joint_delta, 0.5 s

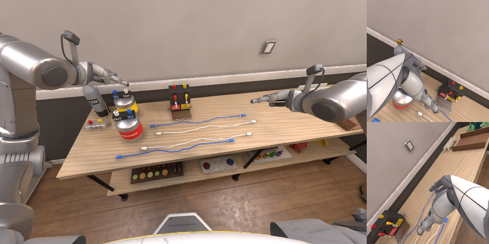R joints 10 64 20 132 -125 85 -63, 537 -350 356, 63 58 -52, 51 -81 -29, 74, tips 9 -10 133, 17 112 134, 7 47 80, -10 44 72. L joints 41 48 6 125 -132 99 -81, 605 224 426, 48 -65 -59, -75 -65 12, 73, tips 9 10 133, 17 -111 135, 6 -47 81, -11 -43 71. Torso joints 784. Base. Camera 134 -5 662, 68 -4 -73, -5 -100 0

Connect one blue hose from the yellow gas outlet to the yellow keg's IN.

R502513469467494472439477t503515501i500481502m500500500r499499500 L502506470490492496476480t503485501i500512501m500500500r500500500
